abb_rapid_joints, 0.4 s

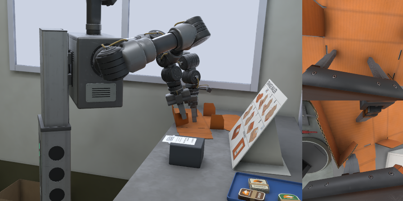R joints 111 -9 -117 108 -69 -3 134, 471 -16 57, 31 -11 -94, 89 -32 33, 0. L joints 98 13 -114 86 -62 3 136, 588 101 16, 14 -8 -99, -48 -88 0, 96. Torso joints 690. Base. Camera -254 -1545 500, 34 92 -22, 94 -33 4
T_ROB_R: MoveAbsJ [110.5,-8.6,-117.3,108.3,-68.7,-3.2,133.9], vmax, fine, tool0;
T_ROB_R: g_MoveTo 0.0;
T_ROB_L: MoveAbsJ [98.2,12.9,-114.2,86.5,-61.6,2.7,135.9], vmax, fine, tool0;
T_ROB_L: g_MoveTo 96.1;
Set_torso [690.0];
Set_base [0.0,0.0,0.0];

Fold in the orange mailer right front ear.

T_ROB_R: MoveAbsJ [108.8,-15.0,-116.2,101.6,-69.7,-1.6,134.3], vmax, fine, tool0;
T_ROB_L: MoveAbsJ [97.1,12.2,-115.4,85.4,-61.4,1.7,135.1], vmax, fine, tool0;
T_ROB_L: g_MoveTo 96.2;
Set_torso [689.0];
